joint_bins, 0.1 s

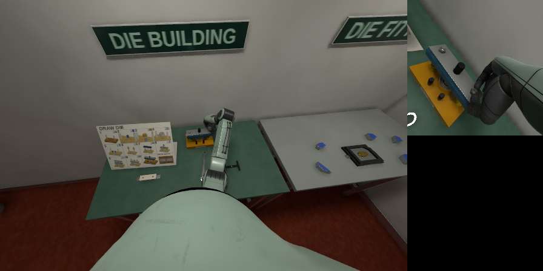R joints 19 29 82 25 -84 -40, 716 -111 112, -1 0 -100, 90 43 -1, 4, tips 21 39 128, 24 71 130, 8 53 86, -13 49 78. Torso joints 723. Base. Head -6 52. Camera 105 -8 846, 61 -6 -79, -10 -99 0

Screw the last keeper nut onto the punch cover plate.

128 128 128 128 128 128 19 127 128 128 128 128 128 128 128 128 128 128 128 128 128 128 128 128 128
